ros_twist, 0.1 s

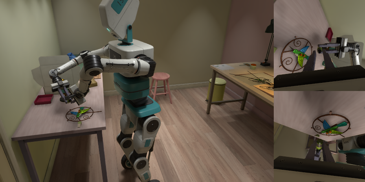R 452 -211 896, -21 79 -58, -97 -26 0, 24. L 438 -155 930, 22 -80 -56, 33 -48 81, 29. Base. Camera 563 1150 1579, -40 -81 -43, -89 45 -2

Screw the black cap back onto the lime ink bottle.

right_twist: {linear: {x: 0.000, y: 0.000, z: 0.000}, angular: {x: 0.00, y: 0.00, z: 0.00}}
right_gripper: {position: 0.021}
left_twist: {linear: {x: -0.015, y: 0.044, z: 0.039}, angular: {x: 0.00, y: 0.00, z: 0.00}}
left_gripper: {position: 0.029}
cmd_vel: {linear: {x: 0.000, y: 0.000}, angular: {z: 0.00}}
